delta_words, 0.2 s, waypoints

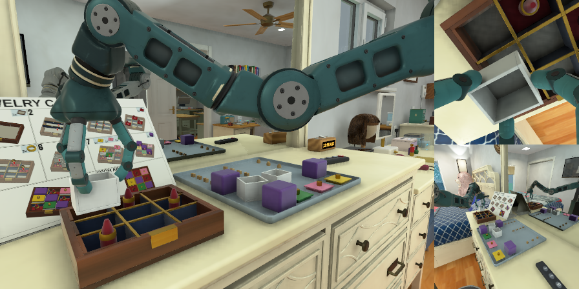R -204 112 390, 0 100 -1, 92 0 -38, 60, tips 0 -38 152, 32 19 152, -33 19 152. Base. Camera 238, 0 15 99, 100 2 0

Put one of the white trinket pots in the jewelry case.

R down 1 tipaway 0 close 15t500507498i495496499m507492498 B500500500
